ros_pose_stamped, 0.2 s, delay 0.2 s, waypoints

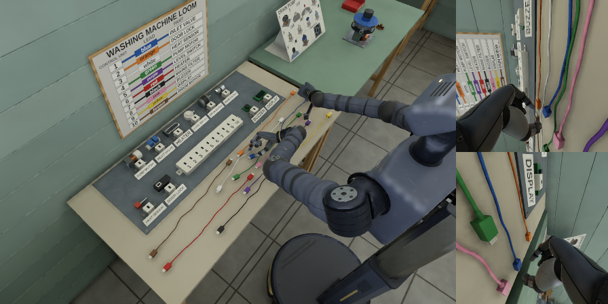R 698 -400 42, 19 -74 -65, 97 25 0, 16, tips 15 25 124, 15 69 125, 6 43 74, -10 40 66, -21 39 59. L 573 71 42, 0 77 -64, -100 0 1, 15, tips 15 -25 124, 15 -68 125, 6 -43 74, -10 -41 66, -21 -39 60. Base. Camera -16 679 1194, 46 -36 -81, -58 -81 3
right_pose: {position: {x: 0.6979, y: -0.4003, z: 0.0415}, orientation: {x: 0.557, y: 0.717, z: -0.257, w: 0.333}}
right_gripper: {position: 0.0158}
right_thumb: {thumb_x: 0.0148, thumb_y: 0.0252, thumb_z: 0.1243}
right_index: {index_x: 0.0150, index_y: 0.0689, index_z: 0.1253}
right_middle: {middle_x: 0.0064, middle_y: 0.0431, middle_z: 0.0740}
right_ring: {ring_x: -0.0099, ring_y: 0.0404, ring_z: 0.0663}
right_little: {little_x: -0.0215, little_y: 0.0393, little_z: 0.0595}
left_pose: {position: {x: 0.5732, y: 0.0712, z: 0.0416}, orientation: {x: -0.640, y: 0.641, z: 0.301, w: 0.298}}
left_gripper: {position: 0.0153}
left_thumb: {thumb_x: 0.0150, thumb_y: -0.0255, thumb_z: 0.1243}
left_index: {index_x: 0.0148, index_y: -0.0683, index_z: 0.1253}
left_middle: {middle_x: 0.0062, middle_y: -0.0431, middle_z: 0.0739}
left_ring: {ring_x: -0.0097, ring_y: -0.0405, ring_z: 0.0659}
left_little: {little_x: -0.0210, little_y: -0.0392, little_z: 0.0595}
base: {forward: 0.0000, left: 0.0000, turn_left: 0.000}

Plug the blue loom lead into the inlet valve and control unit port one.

right_pose: {position: {x: 0.6980, y: -0.4002, z: 0.0416}, orientation: {x: 0.552, y: 0.719, z: -0.259, w: 0.335}}
right_gripper: {position: 0.0155}
right_thumb: {thumb_x: 0.0148, thumb_y: 0.0252, thumb_z: 0.1246}
right_index: {index_x: 0.0149, index_y: 0.0684, index_z: 0.1253}
right_middle: {middle_x: 0.0064, middle_y: 0.0431, middle_z: 0.0742}
right_ring: {ring_x: -0.0099, ring_y: 0.0404, ring_z: 0.0665}
right_little: {little_x: -0.0215, little_y: 0.0393, little_z: 0.0598}
left_pose: {position: {x: 0.5732, y: 0.0697, z: 0.0412}, orientation: {x: -0.617, y: 0.663, z: 0.291, w: 0.308}}
left_gripper: {position: 0.0151}
left_thumb: {thumb_x: 0.0148, thumb_y: -0.0255, thumb_z: 0.1245}
left_index: {index_x: 0.0147, index_y: -0.0680, index_z: 0.1253}
left_middle: {middle_x: 0.0063, middle_y: -0.0435, middle_z: 0.0734}
left_ring: {ring_x: -0.0097, ring_y: -0.0405, ring_z: 0.0652}
left_little: {little_x: -0.0216, little_y: -0.0393, little_z: 0.0587}
base: {forward: 0.0000, left: 0.0000, turn_left: -0.001}
